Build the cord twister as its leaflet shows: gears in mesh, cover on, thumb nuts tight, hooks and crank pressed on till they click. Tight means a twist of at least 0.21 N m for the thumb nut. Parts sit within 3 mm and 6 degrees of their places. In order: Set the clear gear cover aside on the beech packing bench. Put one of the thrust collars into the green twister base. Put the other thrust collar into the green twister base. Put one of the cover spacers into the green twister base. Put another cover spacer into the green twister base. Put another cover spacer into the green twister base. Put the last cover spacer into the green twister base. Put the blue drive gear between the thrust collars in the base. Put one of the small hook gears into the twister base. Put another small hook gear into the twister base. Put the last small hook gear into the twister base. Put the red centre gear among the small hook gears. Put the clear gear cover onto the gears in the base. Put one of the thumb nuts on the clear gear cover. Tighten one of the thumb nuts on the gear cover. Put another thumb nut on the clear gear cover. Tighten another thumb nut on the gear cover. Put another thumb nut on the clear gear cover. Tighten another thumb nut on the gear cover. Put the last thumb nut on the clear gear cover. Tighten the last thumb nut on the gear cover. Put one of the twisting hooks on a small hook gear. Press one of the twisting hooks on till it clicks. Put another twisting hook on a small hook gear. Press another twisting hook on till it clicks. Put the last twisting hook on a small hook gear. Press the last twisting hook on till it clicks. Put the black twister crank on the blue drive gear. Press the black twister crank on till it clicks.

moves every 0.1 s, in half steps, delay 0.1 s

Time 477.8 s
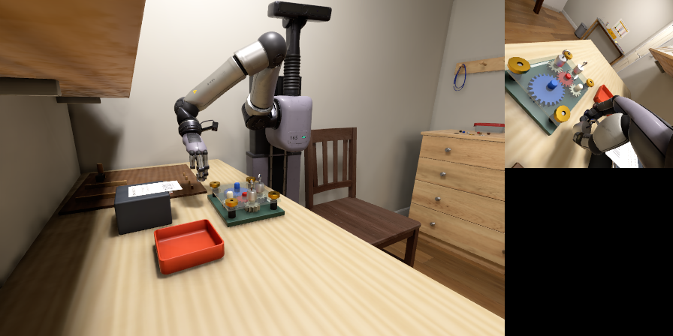C514 R467542406500600501544501410016t513524604i520552605m506554606r491536547e515458433

R597492427499462498500t501516495m499490496
R577498445499470498500t501515496
R552506465498480501500t501513496i499494498m500492497
R527510483t500512497i499495498
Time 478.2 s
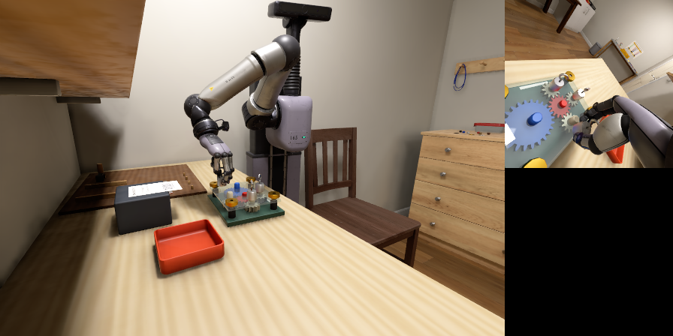C514 R483541394500600501562500422017t513523604i520552605m505554606r491536547e524459434

R512508493
R505506497499498498500
hold
hold
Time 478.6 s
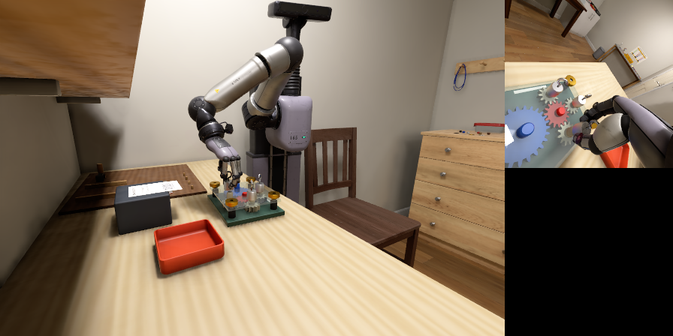C514 R486542391500600500566500425017t512523605i520551605m506553606r491536547e525460433

hold
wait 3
R499498503
hold
hold
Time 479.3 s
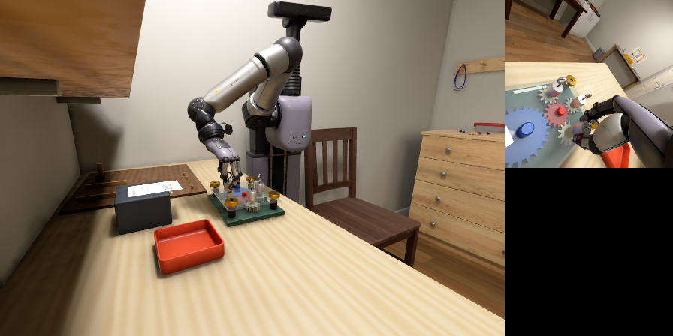C514 R486543391501600500566500425017t512523605i520551605m506553606r491536547e525461433

hold
R504502503t502513496
R506506503
R504508503
R500510500
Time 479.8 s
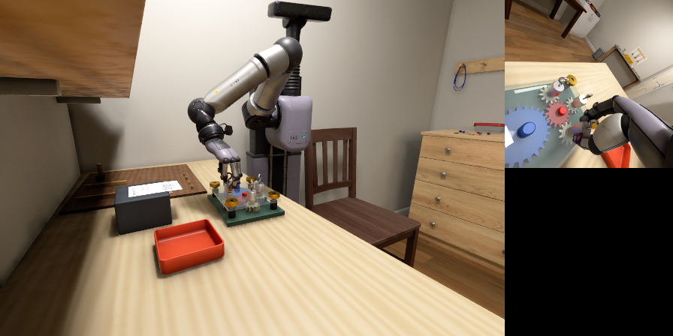C514 R486543391501600500566500425017t513523604i520552605m506553606r491536547e525461433

R499508503
R501504506
R507502508
R508502507t500514497m499492497
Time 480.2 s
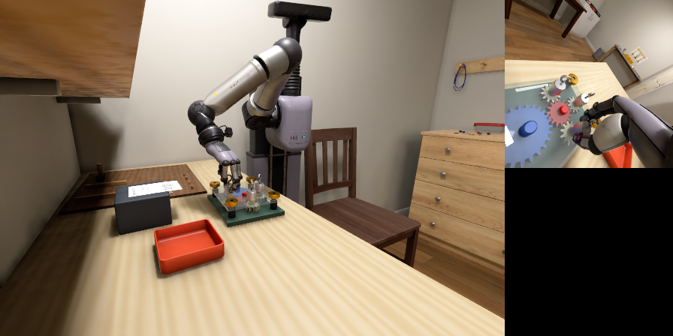C514 R486545392501600500566500425017t513523604i520552605m506554606r491536547e524461432

R507502501t500515495i499494498m499491496
R504500495t501517495i499493498m499490496
R500500496t501518495
R495500498t501512497i500495499m500492497
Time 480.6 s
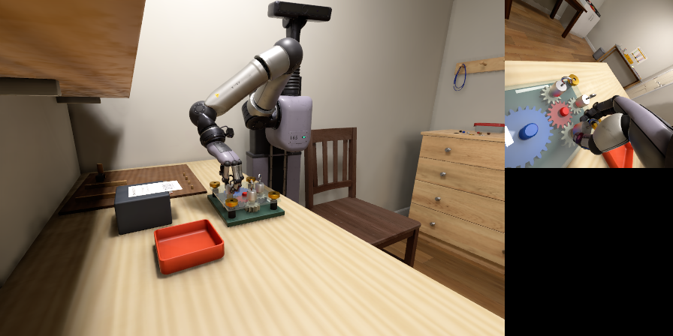C514 R487545391501600500566500425016t513523604i520552605m505553606r491536547e525461433

R496506502
R500510504
R503510505t500513496
hold
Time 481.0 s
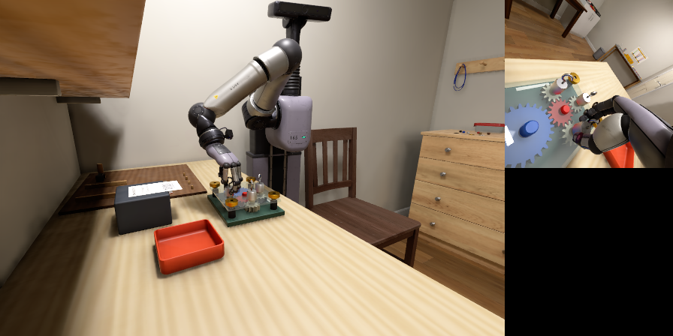C514 R486546391501600500566500425017t513523605i521552605m506554606r491536547e524462432

hold
R502502504501500502500t500514496i498495498m499491497
Rt501516495i498494498m499490496
Rt501518495i498493498
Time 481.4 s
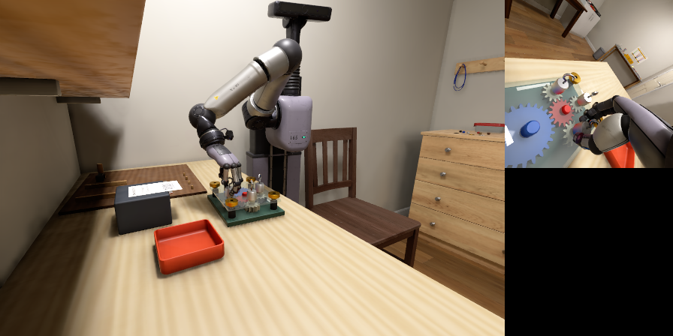C514 R486547392500600500566500425016t513523604i520551605m505554606r491536547e524462432

Rt501509498i500497499m500495498
Rt500499500i501500500m501500500
Rt500498500i501501500m501501500
Rt500497500i500503500m500503500
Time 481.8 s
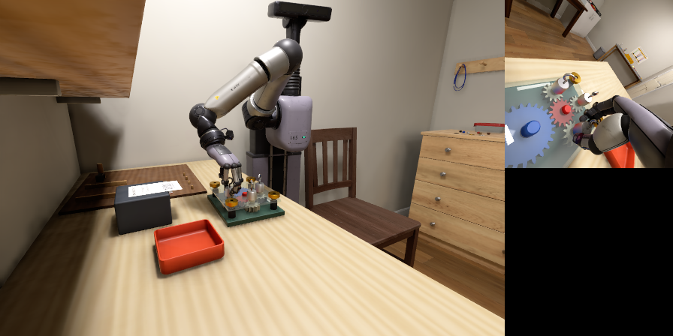C514 R486547392500600500566500425019t513522605i521552605m505555606r491536547e525462432

Rt500497500i500504500m500504500
R501498502t500497500i500504500
Rt500499500i500504500m500503500r500499502
Rr500499504
